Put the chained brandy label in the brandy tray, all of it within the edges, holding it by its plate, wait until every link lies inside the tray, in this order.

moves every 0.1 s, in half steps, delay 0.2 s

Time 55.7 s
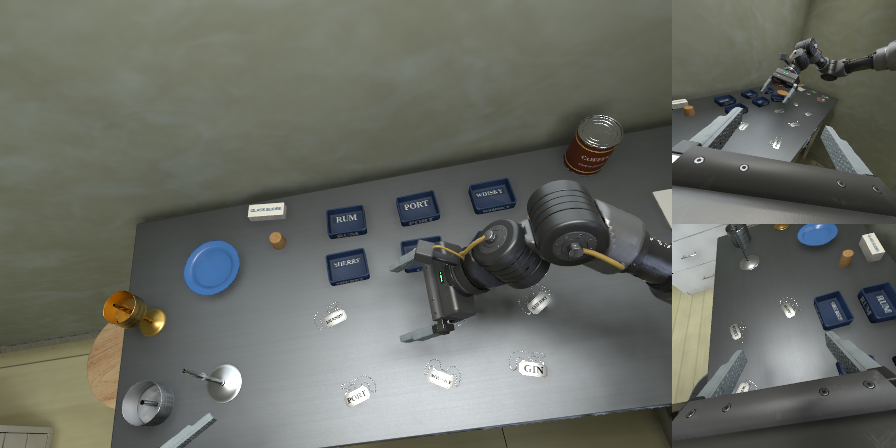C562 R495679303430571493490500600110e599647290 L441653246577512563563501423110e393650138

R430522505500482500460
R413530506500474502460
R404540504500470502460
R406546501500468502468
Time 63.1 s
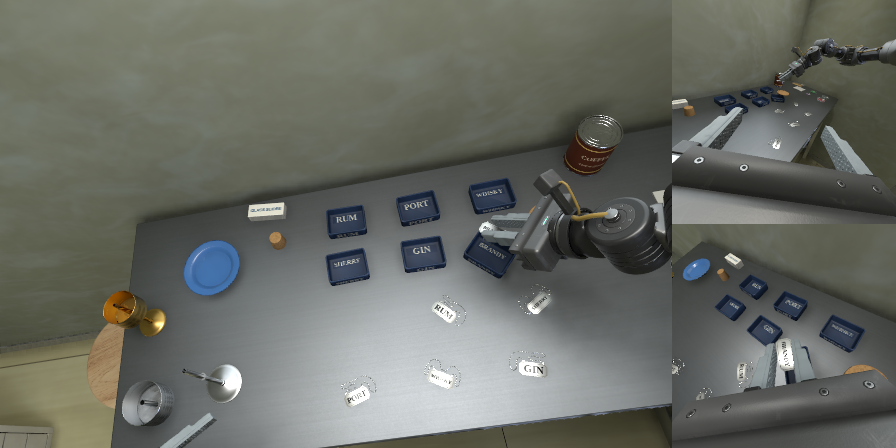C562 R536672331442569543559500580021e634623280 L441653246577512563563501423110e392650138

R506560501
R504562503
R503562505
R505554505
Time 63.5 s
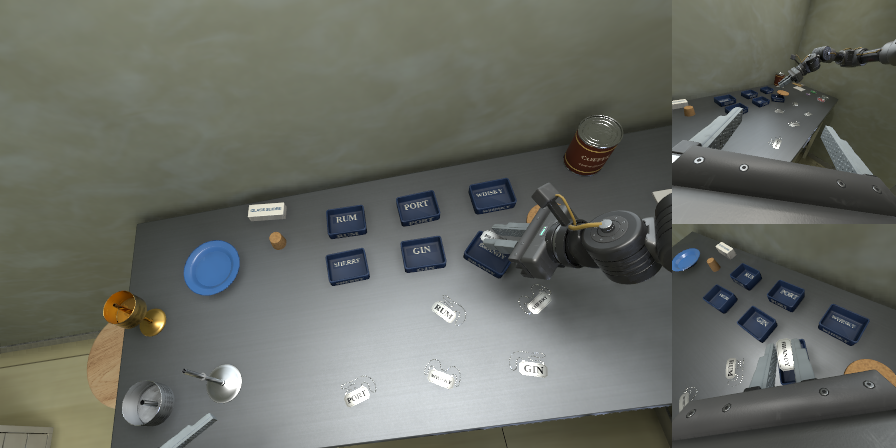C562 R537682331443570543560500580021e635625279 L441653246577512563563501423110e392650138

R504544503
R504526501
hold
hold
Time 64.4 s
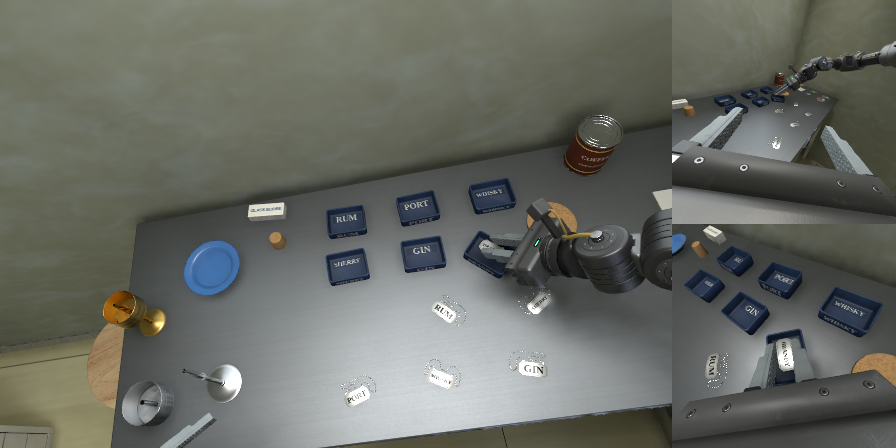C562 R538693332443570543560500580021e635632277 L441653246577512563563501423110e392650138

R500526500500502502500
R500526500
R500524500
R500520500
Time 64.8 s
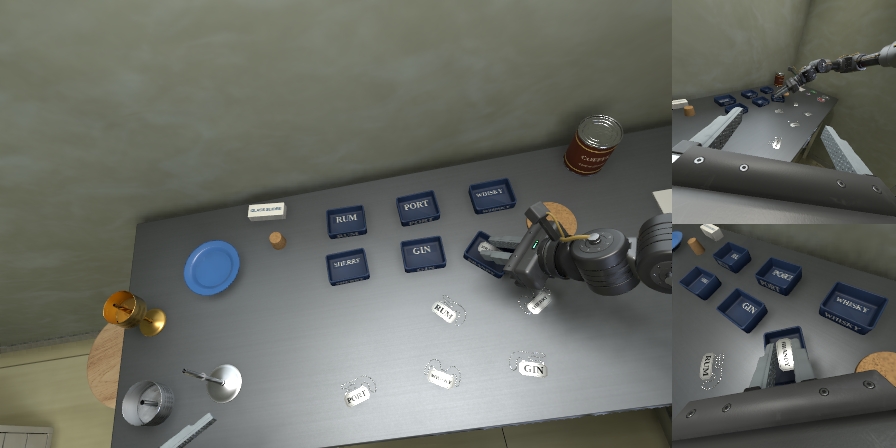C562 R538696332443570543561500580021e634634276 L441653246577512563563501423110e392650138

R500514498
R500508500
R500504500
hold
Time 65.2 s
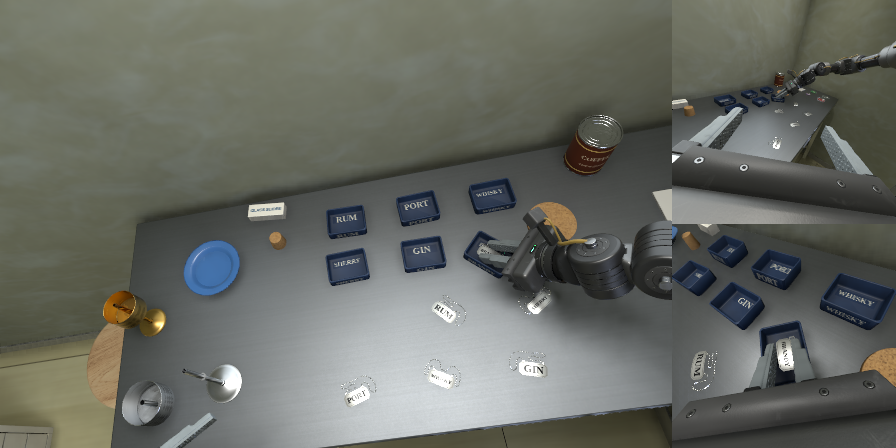C562 R538700332443569544561500579021e634636275 L441653246577512563563501423110e392650138

hold
R500500500500500500510
R500500500500500500505
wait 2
R500494500
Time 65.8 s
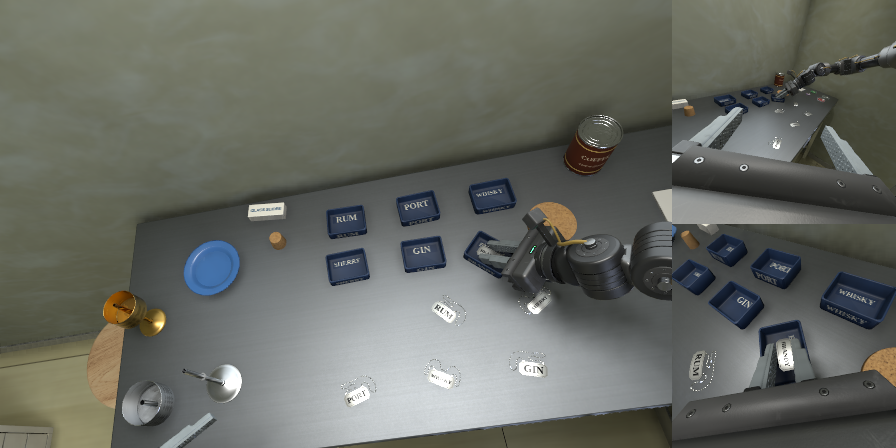C562 R538700332443569544561500579023e633637275 L441653246577512563563501423110e392650138

R500486500
R500470498
R503450496
R505432493500498500540
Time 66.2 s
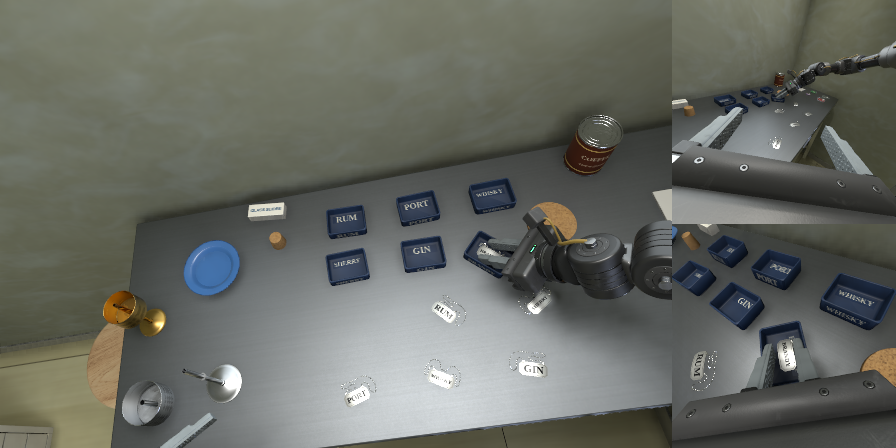C562 R538699332443569544561500579026e634636276 L441653246577512563563501423110e392650138

R514418490500498500540
R521420484500500500540
R530428479500500500540
R531446475500500500540
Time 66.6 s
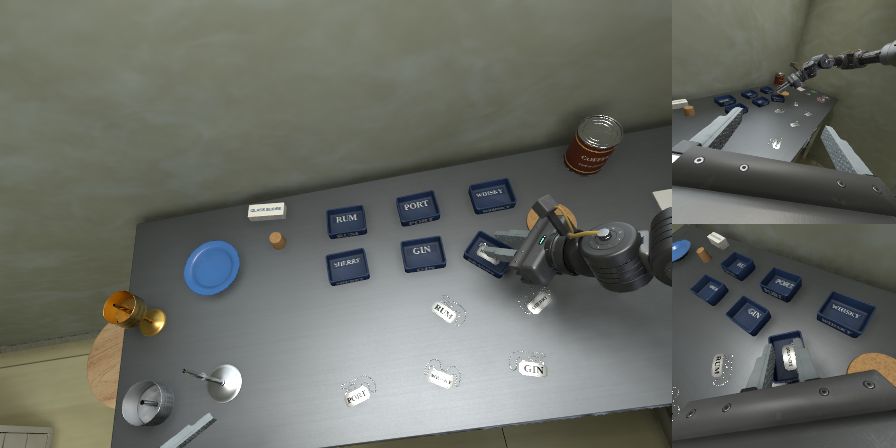C562 R539687331442569543560500580033e637626277 L441653246577512563563501423110e392650138

R527464476500500500540
R517482483500500500534
hold
R502500498
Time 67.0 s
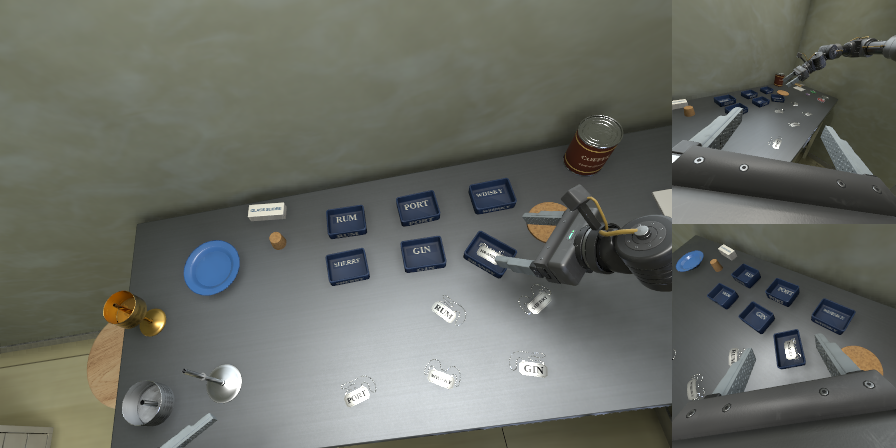C562 R545675326443569544561500579090e641606276 L441653246577512563563501422110e392650138

R502500500
hold
hold
hold
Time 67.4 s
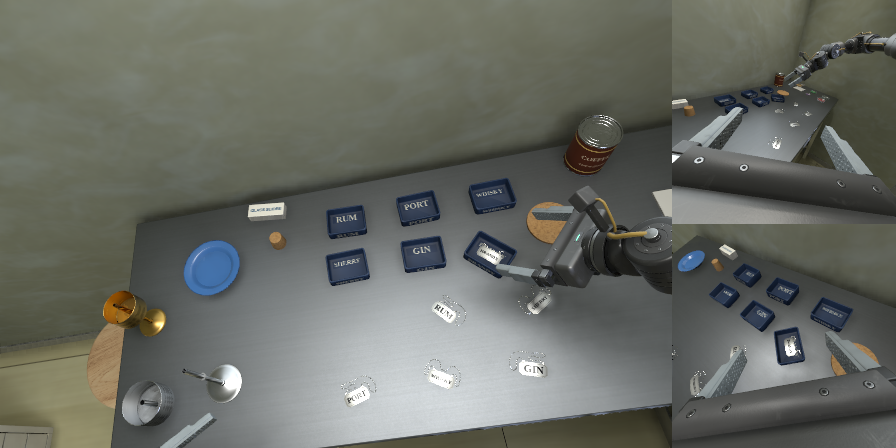C562 R546675325443569544561500580110e642602276 L441653246577512563563501423110e392650138

hold
hold
hold
hold
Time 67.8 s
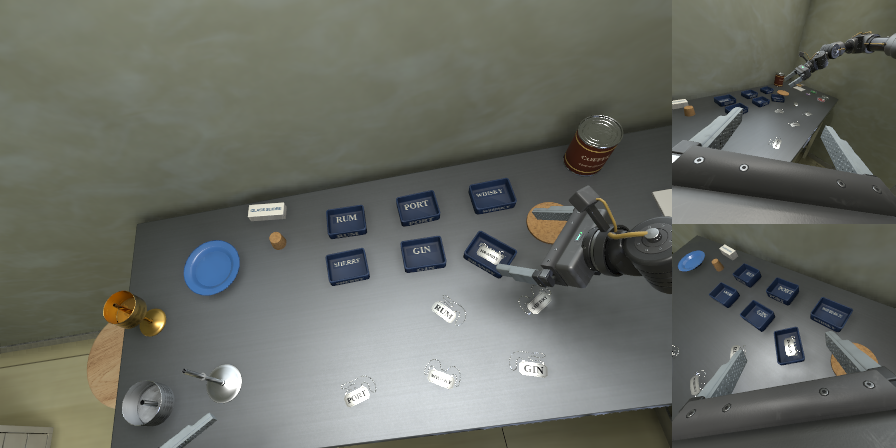C562 R546674325443569544561500580110e642602276 L441653246577512563563501423110e392650138

hold
hold
hold
hold
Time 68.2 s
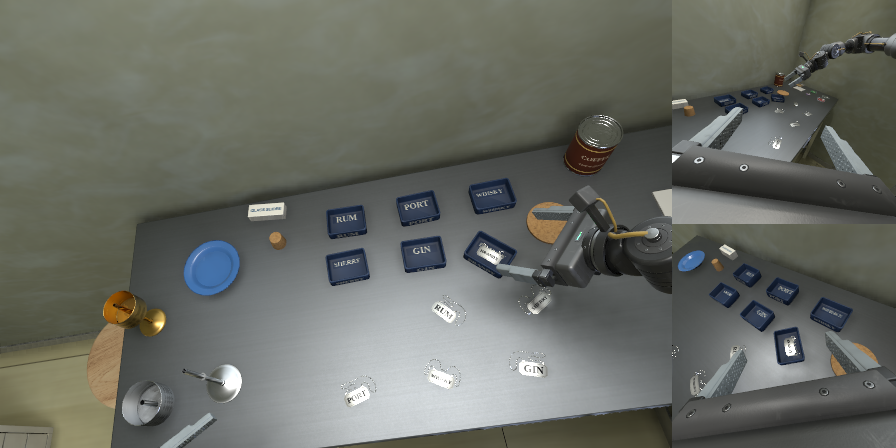C562 R546674325443569544561500580110e642602276 L441653246577512563563501423110e392650138

done
